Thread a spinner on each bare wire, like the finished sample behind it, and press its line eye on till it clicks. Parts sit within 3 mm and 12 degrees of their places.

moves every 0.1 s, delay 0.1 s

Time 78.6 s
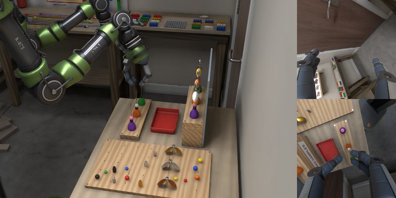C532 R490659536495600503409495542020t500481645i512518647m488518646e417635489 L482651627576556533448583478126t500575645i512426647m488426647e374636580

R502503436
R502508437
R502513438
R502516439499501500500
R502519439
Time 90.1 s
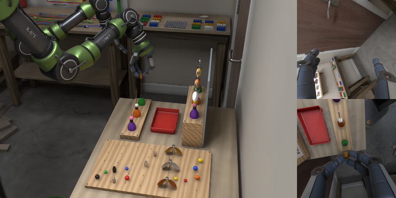C532 R493668570493600502404493526005t500489645i512514646m488506645e426626507 L482650627576556533448583478126t500575645i512426647m488426647e374636580

R499532499
R499537499
R499537499
R499532499
R499525499
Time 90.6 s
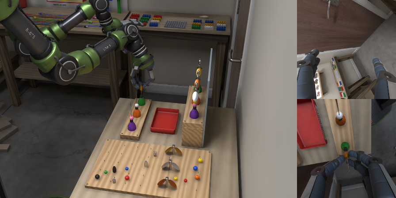C532 R493684570493600502404493526005t500489645i512514646m488506645e426627506 L482650627576556533448583478126t500575645i512426647m488426647e374636580

R499514499
hold
hold
hold
Ri500499500
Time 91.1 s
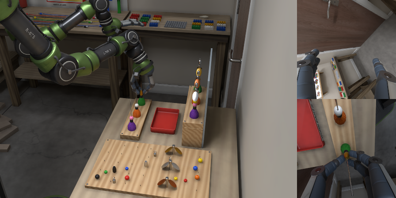C532 R493689570493600502404493526005t500489645i512514646m488506645e426627506 L482650627576556533448583478126t500575645i512426647m488426647e374636580

Rt500499500i500499500
Rt500498500i500502500m500502500
Rt500497500i500503500m500503500
Rt500496500i500505500m500505500
Rt500494500i500505500m500509500
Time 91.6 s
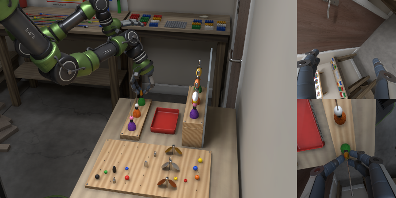C532 R493689570493600502404493526009t500486645i512516646m488508645e426627506 L482651627576556533448583478126t500575645i512426647m488426647e374636580

Ri500502500m500509501
Rt500496500
Rm500504501
hold
R500496499m500502500
R500488499
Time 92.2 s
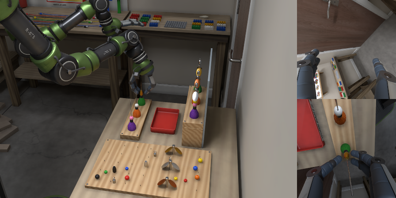C532 R493689570493600502404493526021t500480645i512519646m488517646e426627506 L482650627576556533448583478126t500575645i512426647m488426647e374636580

R499475499m500501500
R499460499
R499448496
R499440491
R499442479
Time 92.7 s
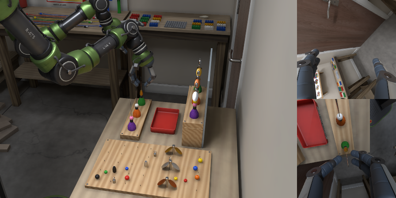C532 R493674569494600502404493526021t500480645i512519646m488519646e426627505 L482650627576556533448583478126t500575645i512426647m488426647e374636580

R499450464
R501463450
R503474441499501500500
R507485436499501499500
R509493434499501499500
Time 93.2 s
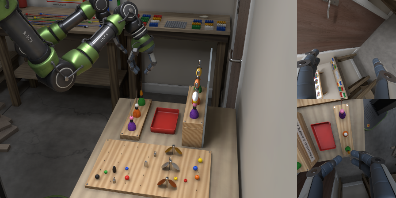C532 R494656554494600502404493526021t500480645i512519646m488519646e424630498 L482651627576556533448583478126t500575645i512426647m488426647e374636580

R513500435499501499500
R515505436499502499500
R519510438
R521514440499501498500
R524517441499501498500
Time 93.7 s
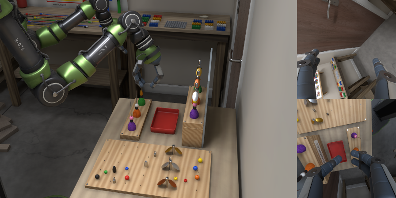C532 R500656525495600502404495528021t500480645i512519646m488519646e420635485 L482650627576556533448583478126t500575645i512426647m488426647e374636580

R527520443
R530522446499501498500
R533525449499502498500
R535527453
R537529456
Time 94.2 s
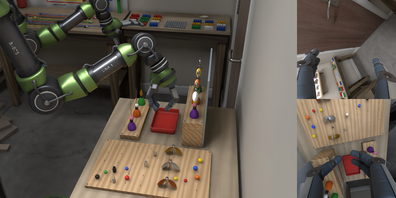C532 R515667498497600501405497530021t500480645i512519646m488519646e422635477 L482650627576556533448583478126t500575645i512426647m488426647e375636580

R539531460499501498500
R541534463
R543535468499501497500
R543537473500501498500
R538537480
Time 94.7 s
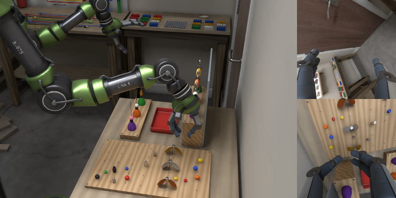C532 R532680482498600500405499531021t500480645i512519646m488519646e431633474 L482650627576556533448583478126t500575645i512426647m488426647e374636580

R530533487
R519526493
R510517498
R503510500
R500505501
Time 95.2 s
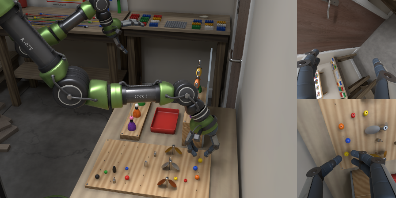C532 R545694476499600500405499532021t500480645i512519646m488519646e443627473 L482650627576556533448583478126t500575645i512426647m488426647e374636580

R499502500
hold
R499500500
hold
hold
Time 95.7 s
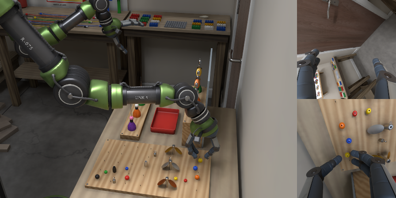C532 R545696476500600500405500532021t500480645i512519646m488519646e443627474 L482650627576556533448583478126t500575645i512426647m488426647e374636580

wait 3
R499499501
hold
R499498501
hold
hold
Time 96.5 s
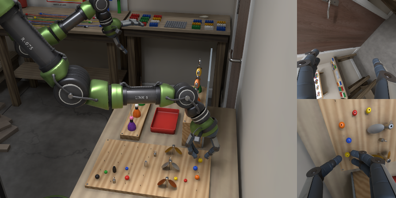C532 R545696476500600500405500532021t500480645i512519646m488519646e443627474 L482650627576556533448583478126t500575645i512426647m488426647e374636580

hold
R498504500
R498509500
R499514500
R499514500
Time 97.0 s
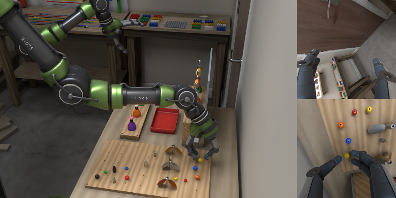C532 R545698476500600500405499532021t500480645i512519646m488519646e443627474 L482650627576556533448583478126t500575645i512426647m488426647e374636580

R499512500
R499509500
hold
hold
hold
